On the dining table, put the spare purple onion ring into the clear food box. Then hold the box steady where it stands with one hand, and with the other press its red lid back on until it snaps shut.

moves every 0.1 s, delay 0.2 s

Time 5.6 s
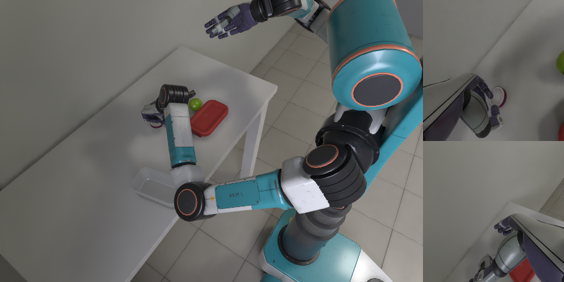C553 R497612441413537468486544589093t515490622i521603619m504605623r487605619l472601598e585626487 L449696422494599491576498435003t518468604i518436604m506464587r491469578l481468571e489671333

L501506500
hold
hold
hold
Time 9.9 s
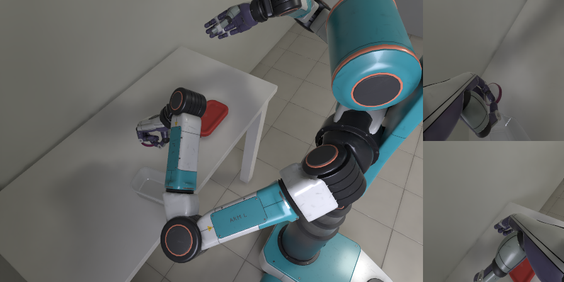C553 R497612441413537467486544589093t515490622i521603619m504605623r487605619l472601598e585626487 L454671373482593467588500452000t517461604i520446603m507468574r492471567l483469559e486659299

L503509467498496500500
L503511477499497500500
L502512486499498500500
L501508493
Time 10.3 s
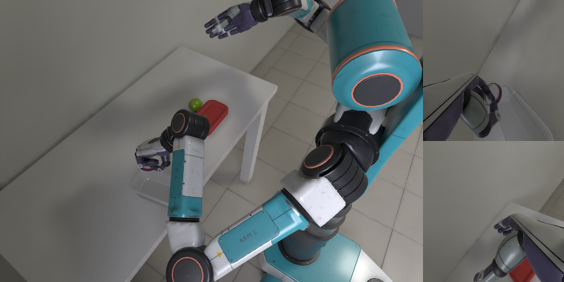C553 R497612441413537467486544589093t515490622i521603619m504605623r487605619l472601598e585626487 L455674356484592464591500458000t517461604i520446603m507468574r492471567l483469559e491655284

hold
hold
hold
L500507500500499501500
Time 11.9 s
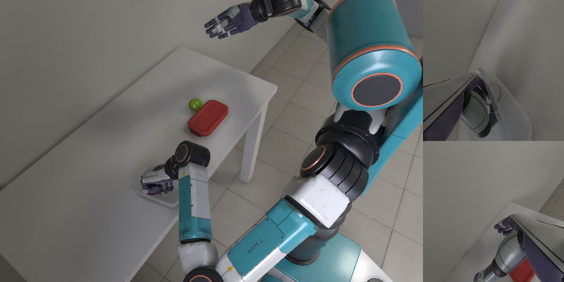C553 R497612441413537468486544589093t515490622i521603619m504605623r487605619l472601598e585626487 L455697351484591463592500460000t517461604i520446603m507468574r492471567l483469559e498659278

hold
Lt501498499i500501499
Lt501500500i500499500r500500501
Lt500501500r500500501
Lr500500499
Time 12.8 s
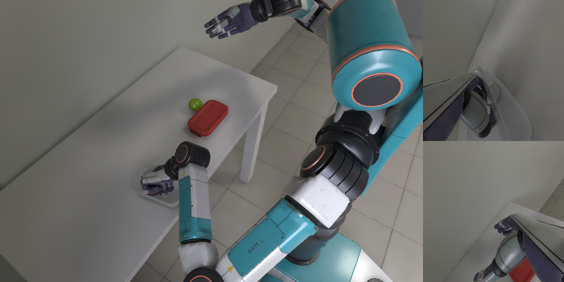C553 R497612441413537468486544589093t515490622i521603619m504605623r487605619l472601598e585626487 L455697351484591463592500460000t518463604i520444603m507468574r492471568l484469559e498659277

Lt500504500i499494501m500497509l499500505
Lt501500500m500497509r500499503l500500506
L501494501t500499500m499498506r500499503l500498506
L502484503m499499504r500499503
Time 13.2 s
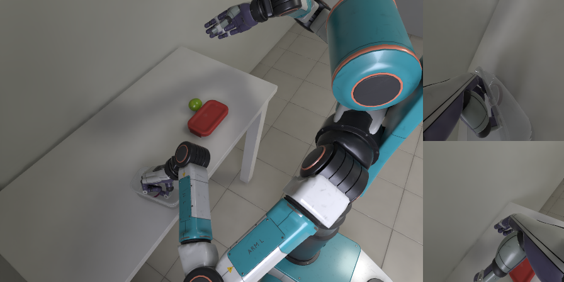C553 R497612441413537468486544589093t515490622i521603619m504605623r487605619l472601598e585626487 L455697351484591463592500460003t517469604i519437605m507465582r492471572l482470564e498659277

L502471504m500499502r500499503l500498504
L501458503r500499503
L504454509502500499500m500499501l500499502e486491513
L510457519505501498500e484496522
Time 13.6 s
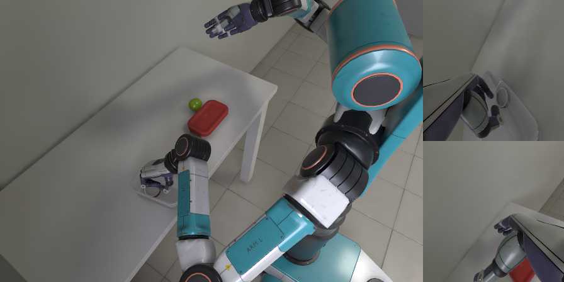C553 R497612441413537468486544589093t515490622i521603619m504605623r487605619l472601598e585626487 L455685353483591463592500460003t517468604i519436604m506464586r492470576l482468569e495658280

L516468531508502495500e482498528
L521482543512503493500l501500501e481492528
R500499500 L523491549514503492500e482489526
L524494550515503492500e486494527
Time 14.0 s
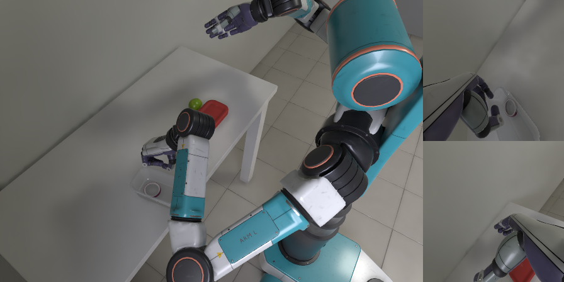C553 R497612441413537468486544589093t515490622i521603619m504605623r487605619l472601598e585626487 L462671366489596475590499457003t517468604i519436604m506464587r492469578l482467570e487655291

L525496550515504492500e490500528
L525497551516504492500e494508531
L525498551516503491500e498515533
L525500550515503491500
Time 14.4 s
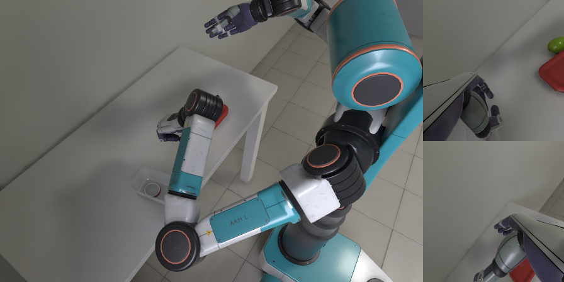C553 R497612441413537468486544589093t515490622i521603619m504605623r487605619l472601598e585626487 L473669389500600497588499452003t517468604i519436604m506464587r492469578l482468570e482655304

L524501549515504492500
L523502547515504493500
L521505542513503493500
L518509535511502494500
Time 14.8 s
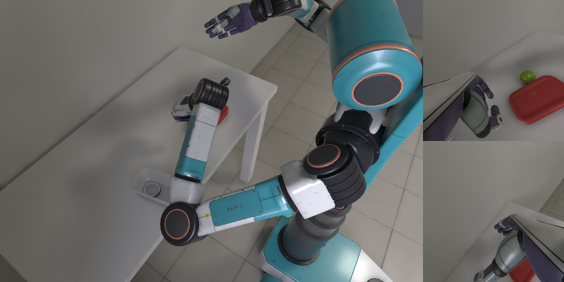C553 R497612441413537468486544589093t515490622i521603619m504605623r487605619l472601598e585626487 L484670412513597519585499447003t517468604i519436604m506464587r492469578l482468570e484663318

L513513526509501496500
L508515517506501498500
L504513509503501499500
hold
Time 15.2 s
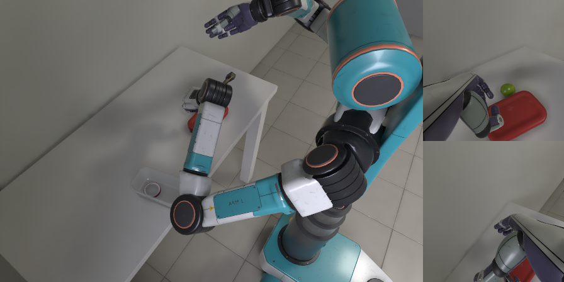C553 R497612441413537468486544589093t515490622i521603619m504605623r487605619l472601598e585625487 L490675424520593530584500445003t517468604i519436604m506464587r492469578l482468570e488670324

hold
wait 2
Lt500501501i499499502m500500501
Lt501507508i499490510m499495507
Lt501521515i500476515m499480526
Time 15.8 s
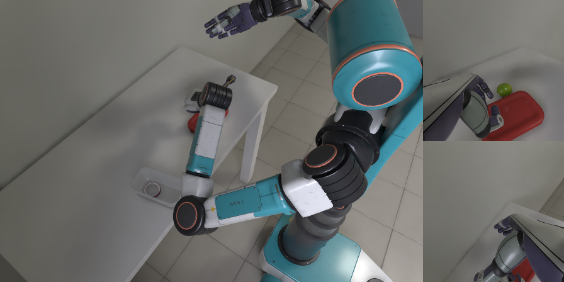C553 R497612441413537468486544589093t515490622i521603619m504605623r487605619l472601598e585626487 L491677425520593531583500445003t517468604i519436605m506464587r492469578l482468570e489671324

Lt501531516i504467512m498451535
Lt499531510i504474505m500441526
Lt497522503i505487500m501457511
Li503493498m502476500
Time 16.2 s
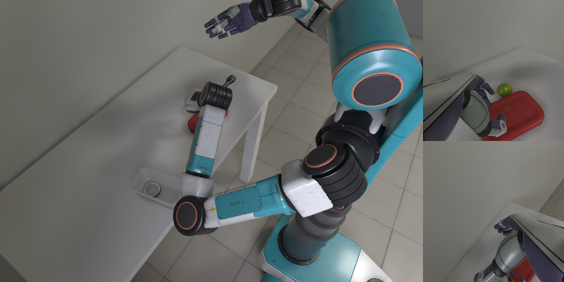C553 R497612441413537468486544589093t515490622i521603619m504605623r487605619l472601598e585626487 L491677425520593531583500445060t518494621i520407621m505431620r492469578l482468570e489671324

Lm501490499
hold
Li499496499m498496499
Li499496499m498496499
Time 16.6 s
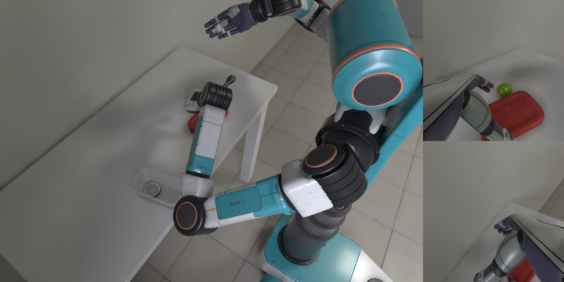C553 R497612441413537468486544589093t515490622i521603619m504605623r487605619l472601598e585626487 L491677425520593531583500445093t515509622i524397619m506396623r492469578l482468570e489671324

Li499496498m499496499
Li500498499m500496499
Lm500496499
Li500499499m500496499
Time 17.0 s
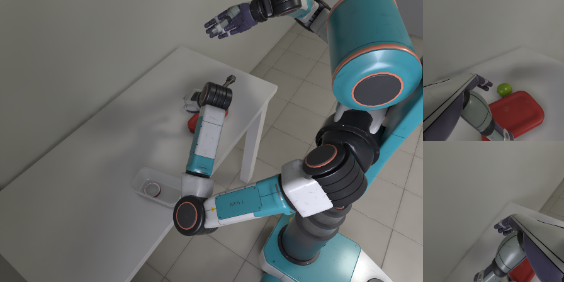C553 R497612441413537468486544589093t515490622i521603619m504605623r487605619l472601598e585626487 L491677425520593531583500445093t515510622i523392617m504391622r492469578l482468570e489671324

Li500496499m500496499
Lm500496499
Li500496499m500496499
Lm500496499
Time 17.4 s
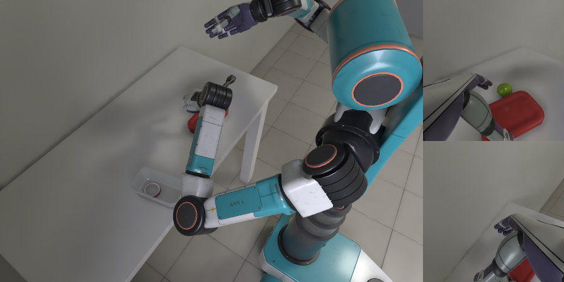C553 R497612441413537468486544589093t515490622i521603619m504605623r487605619l472601598e585626487 L491677425520593531583500445093t515510622i523389616m504386621r492469578l482468570e489671324

Lm500496498
Li500499499m500496498
Lm500496498
Rt500499500i500502499 Li500499499m500496498
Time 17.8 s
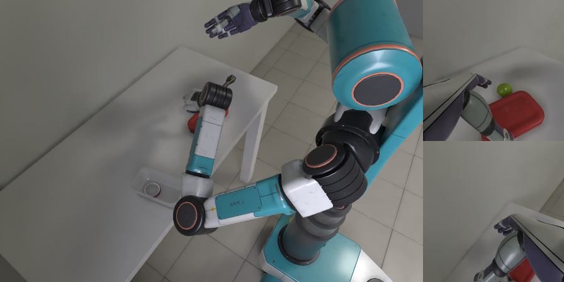C553 R497612441413537468486544589093t515490622i521603619m504605623r487605619l472601598e585626487 L491677425520593531583500445093t515510622i523387615m504381619r492469578l482468570e489671324

Rt500492499i500509496m500505498r500502499 Li500499499m500496498
Rt500483494i500517490m500515492r500510495l499505497
Rt500478487i500521485m500522485r500517489l499511492 Li500499499
Rt502481485i500517485m500521483r500522484l498517484 Lm500499500
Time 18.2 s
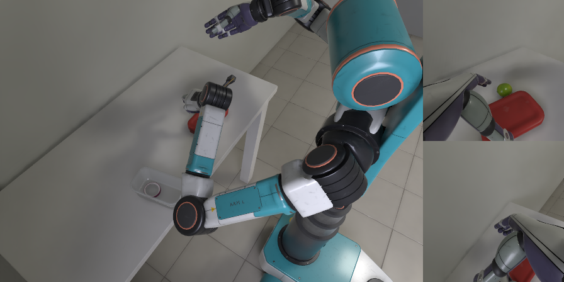C553 R497612441413537468486544589093t515485622i521609617m504608622r487607619l472602598e585626487 L491677425520593531583500445093t515510622i523385614m504376617r492469578l482468570e489671324

Rt500489489i500510490m500512489r500517485l498516483 Li500499499
Rt500496494i500505494m500505494l498510489 Li500499499m500499500
Rl499504494 Li500498499m500499499
Rl499503496 Li500497498
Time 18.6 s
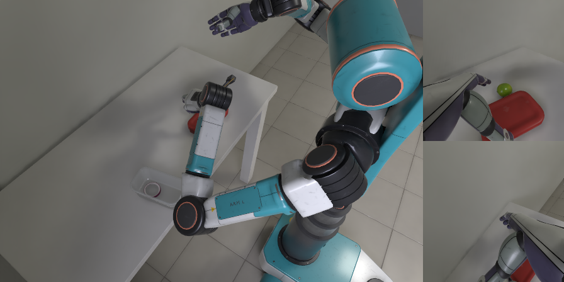C553 R497612441413537468486544589093t516463606i521630601m504631605r487630602l469621582e585626487 L491677425520593531583500445093t515510622i523384613m504375616r492469578l482468570e489671324

L501502500i501494497
L502507499
L503512498
L504517498e504506491
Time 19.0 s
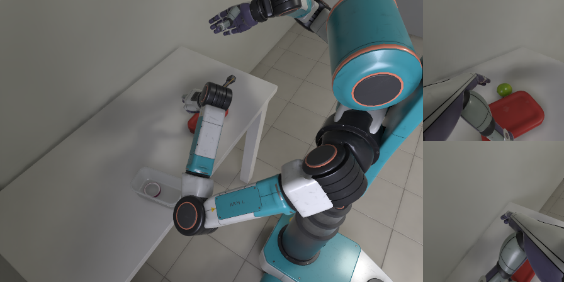C553 R497612441413537468486544589093t515463605i521631599m504632603r487632599l468624576e585626487 L491677425520593531583500445093t515510622i523380611m504374615r492469578l482468570e489672323

L504519498e504506490
L503520498
L501519499
L501517500
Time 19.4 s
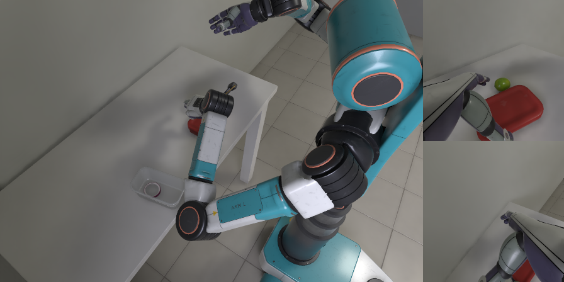C553 R497612441413537468486544589093t515463605i521631599m504632603r487632599l468624576e585626487 L492685424520593531583500445093t515510622i524378610m504374615r492469578l482468570e491675320

L500513500
L500510500
L500506500
L500502500501500500500
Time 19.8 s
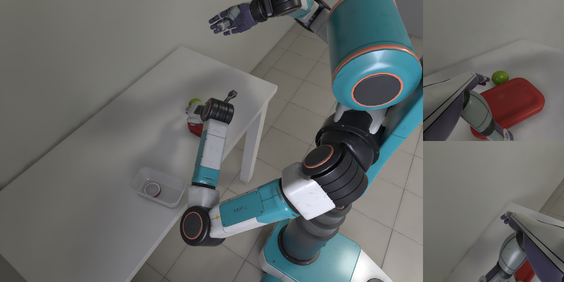C553 R497612441413537468486544589093t515463605i521631599m504632603r487632599l468624576e585626487 L492692424520593531583500445093t515510622i524378610m504374615r492469578l482468570e494677318

hold
hold
Rt499501501i500497503m500499502r500499502l501499502 Lt500498500i500513507m502523507
Rt499505503i500493506m500495505r500495505l502496506 Lt500495500i500523511m502526507
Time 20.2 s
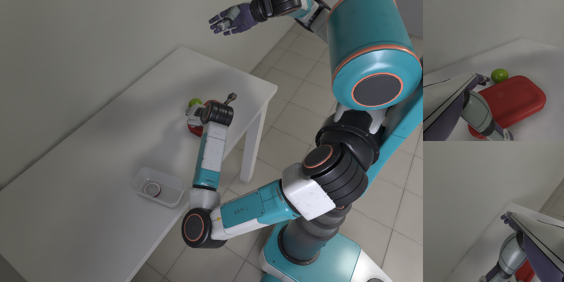C553 R497612441413537468486544589093t515463605i521631599m504632603r487632599l468624576e585626487 L492693424520593532583501445093t515510622i524378610m504374615r492469578l482468570e494677317

Rt500508505i500490508m500492507r500492507l502494508 Lt500492500i500523510m501524505
Rt500509508i500489508m500490508r500490508l503492509 Lt499490500i500517506m500515501
Rt500512508i500489508m500489508r500489508l502491509 Lt499492501i500503501m500505501
Rt500510506i500496503m500495504r500495504l501497504 Lt500473501i499510503m500513502r500501497l501501498
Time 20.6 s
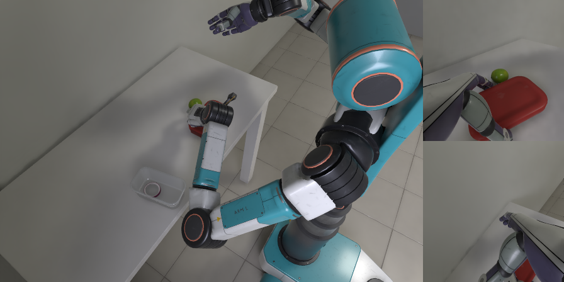C553 R497612441413537468486544589093t515469609i521623606m504625609r487626605l470619583e585626487 L492693424520593532583501445093t516506622i524397619m506398622r492469578l482468570e494677318

Rt500504503i500497503m500495504r500496503l500498502 Lt502455497i498518504m500523501r500501496l501501496
Rt500500501r500497502l500498502 Lt503449494i498522504m500526500r500501496l502501496
Rt500499499i500498502r500497502 Lt503449493m500526499r500501496l502501496
Rt500501499 Lr500501496l501500496
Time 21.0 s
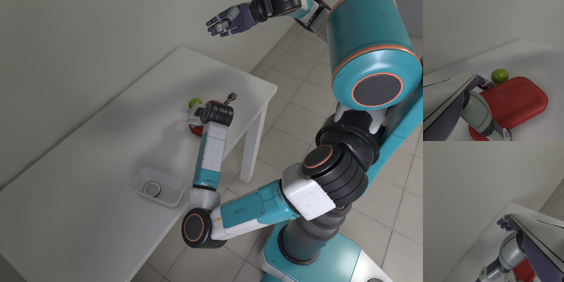C553 R497612441413537468486544589093t515479617i521615612m504617616r487618612l471613589e585626487 L492693424520593532583501445092t515505622i524398620m506399623r492470575l482469567e494677317

Rt500501500i500498501m500499501 Lr500501496l501501496
Rt500501500i500499500m500499500 Li499523504m500527499r500501496l501501496
R500500499501499500500m500500499 L500499500m500528499r500501496l501500496
R499504493505494498500m500500499 L500490500t501451492r500501496
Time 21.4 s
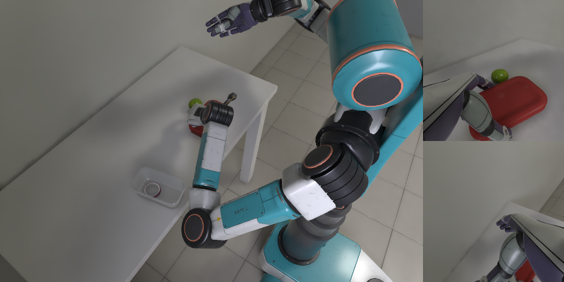C553 R497612441413537468486544589093t515480617i521613614m504615617r488615613l471611591e585626487 L492693424520593532583501444091t516503623i524397619m506398623r492471571l484470561e494677317

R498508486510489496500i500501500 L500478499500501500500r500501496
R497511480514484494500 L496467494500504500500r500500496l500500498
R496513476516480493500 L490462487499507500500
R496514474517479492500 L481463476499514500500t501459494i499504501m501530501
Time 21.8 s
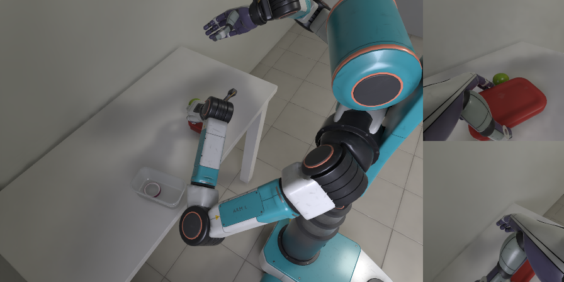C553 R496615435421547460474533591093t515480616i521614613m504615616r488615613l471611591e584625487 L492685423521593531582500442083t516499623i524409622m505394622r492472567l484470558e491674318

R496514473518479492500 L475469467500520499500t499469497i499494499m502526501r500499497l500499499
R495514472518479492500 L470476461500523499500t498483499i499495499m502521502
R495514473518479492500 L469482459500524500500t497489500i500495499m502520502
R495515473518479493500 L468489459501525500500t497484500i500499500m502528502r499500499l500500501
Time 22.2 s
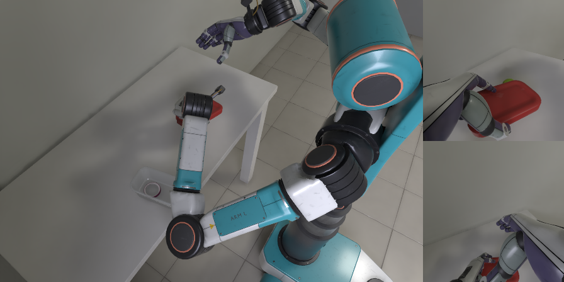C553 R495622423442567454448513584093t515480616i521614613m504615616r488615613l471611591e578623485 L482671410529593523564499423081t517498623i523413623m505391621r492471564l483469556e486662305

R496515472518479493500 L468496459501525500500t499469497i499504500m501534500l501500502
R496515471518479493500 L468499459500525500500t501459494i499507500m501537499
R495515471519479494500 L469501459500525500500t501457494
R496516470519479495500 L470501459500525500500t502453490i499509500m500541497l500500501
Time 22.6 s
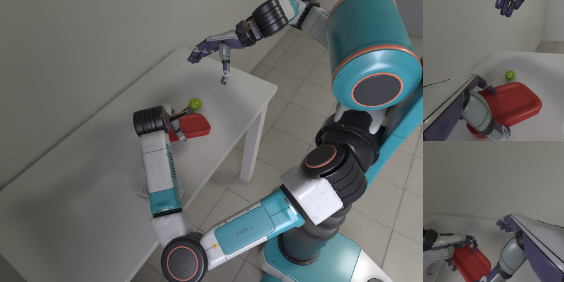C553 R493630411465584460424499565093t515480616i521614613m504615616r488615613l471611591e570619480 L468669392535593512531500405079t515500623i523417623m506394622r492472564l483469556e486654292

R496516470519480496500 L470501459500525500500
R496516470519480496500 L470500461500525500500
R496517469520480497500 L472501463499524500500i500504500m501542496
R497517468520480498500 L476501467499521501500t501455491i500502500m501537498
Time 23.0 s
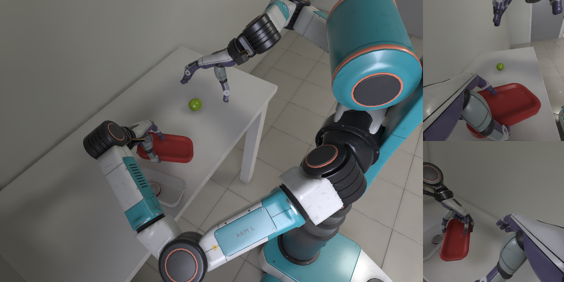C553 R492638399481596478408490537093t515480616i521614613m504615616r488615613l471611591e559615473 L454669373538593499494501400076t515499623i523422623m505393622r492472564l483469556e484651294

R498517468520480499500 L479501472499517501500t500461493i500499500m502534499
R498518468520480500500 L484501478499514501500t499468495i500496500m502531500e491486511
R497518468520479501500 L489501484498510501500t498475497i500493500m502529501e493485506
R498518468520479502500 L494500491498505501500t497481499i500492500m502527502e496490502
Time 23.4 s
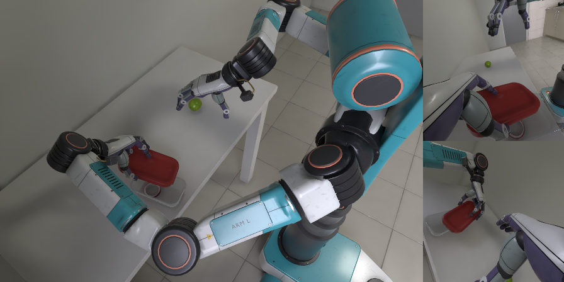C553 R491646385486599504401486503093t515480616i521614613m504615616r488615613l471611591e548610462 L445670361536593489468502405076t516497623i524420623m505391621r492472564l483469556e480646300

R499518468520480503500 L499499498499502500500t497484499i499492499m502526502
R499519468519480504500 L500499500t498478498i499500500m501532501
R499519468519480505500 Lt501467496i499506500m500537499
R499520469519480506500e484504471 Lt502456492i499511500m500541497
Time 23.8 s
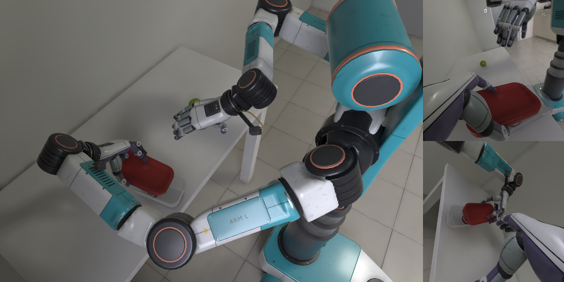C553 R489654372477593528406486468093t515480616i521614613m504615616r488615613l471611591e540606449 L443670358535593487463501407081t514500622i523415623m506393621r492472564l483469556e479644300

R499520469518479507500e484525473 Lt503454491m500541497
R500520469518479508500e486536477 Lt503452490i499509500m500543496
R500520470518479508500e489537477 Li499506500m500544496
R500520469518479508500e492537478 L501499500m500542497
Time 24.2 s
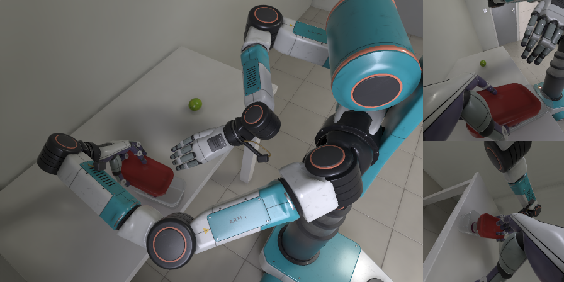C553 R488663359456579543423491437093t515480616i521614613m504615616r488615613l471611591e533614436 L443670358535593486463500407077t515499623i523421624m506393621r492472564l483469556e479644300

R500523470518480508500e494536479 Lt502456491i499502500m500538498
R498527473517480508500e498536481 Lt501460493i499499500m501536499
R497531475516481507500e500530484 Lt500465495i500497500m501534500
R495535483512487505500e497506485 Lt500470496i500496500m502533501
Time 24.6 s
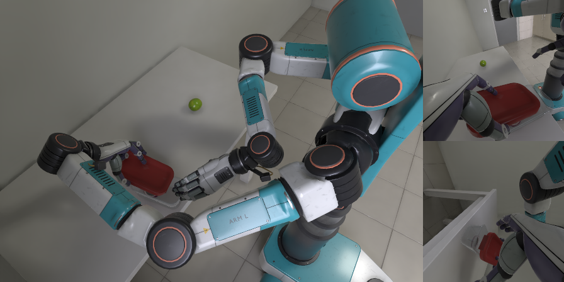C553 R487672346434560545446504416093t515480616i521614613m504615616r488615613l471611591e530630427 L443670358535593486463500407076t515498623i523421624m505392621r492472564l483469556e479644300

R493536492507492503500e494482484 Lt499472497i500495500m502532501
R493530500e495474485 Lt499474497m502531501
R495521503e497479488 Lt499472497i499499500m501532501
R498511502e498488493 Lt500465494i499504500m500541498
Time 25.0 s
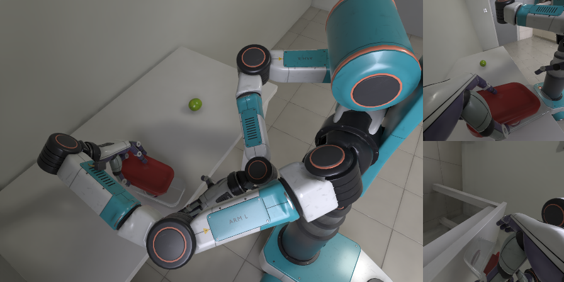C553 R483687341425550542458512410093t515480616i521614613m504615616r488615613l471611591e528627419 L443670358535593486463500407078t515498623i524418624m506392621r492472564l483469556e479644300

Lt501457492i499508500m500545497
Lt501455490i499509500m500546496
Lt501454490
Lt501455490i499505500m501543497
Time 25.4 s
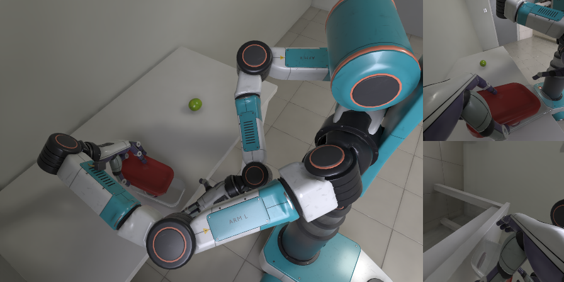C553 R483690342425551542458512410093t515480616i521614613m504615616r488615613l471611591e528624418 L443670358535593486463500407076t515498623i523421624m505393621r492472564l483469556e479644300

Lt501456491i499503500m501540498
L500500500t500459492i499500500m502539499
Lt500463493i500499500m502537499
Lt499466495i500497500m502536500
L501500500t499468495i500496500m502535500
Lt499470496i500495500
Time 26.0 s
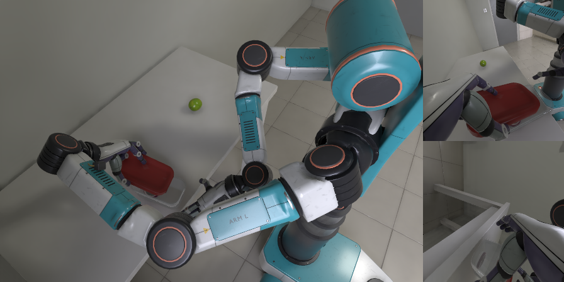C553 R483690342425551542458512410093t515480616i521614613m504615616r488615613l471611591e528624418 L443670358535593486463500407076t515498623i524422624m505392621r492472564l483469556e479644300

Lt499471496m501534500
L502500499500500498500i499498500
L505500498499501494500t499468496i499501500m500537500e498495502
L508501497497502489500t500463493i499504500m500543497e497492505
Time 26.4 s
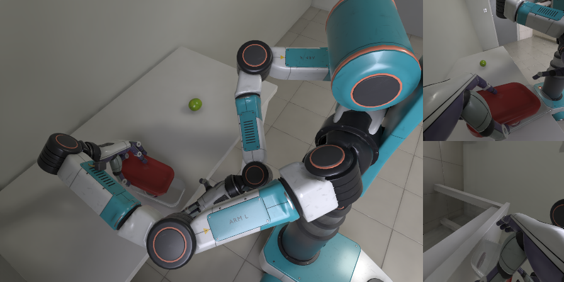C553 R483690342425551542458512410093t515480616i521614613m504615616r488615613l471611591e528624418 L443670358536592486463501407078t515498623i524418624m506392621r492472564l483469556e479644300

L509502495496502486500t500459492i499506500m500545497e496493507
L510504495496502485500t500458492e497497508
L509505496496502486500m501541498e498497507
L508507497496501488500t500459492i499503500m501539498e497497507
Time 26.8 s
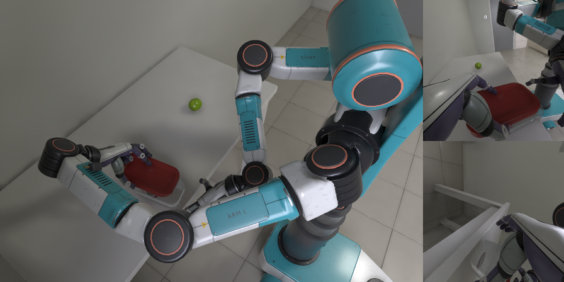C553 R483690342425551542458512410093t515480616i521614613m504615616r488615613l471611591e528624418 L448671356553583480461503408077t515498623i523420624m505393621r492472564l483469556e478642303

L506511498496501491500e498498506
L504513499497501494500t500461493i500501500m501539499e498498506
L502512500t499463493m501538499e499499504
L500509500t499465494i499500500m501537499e500500501
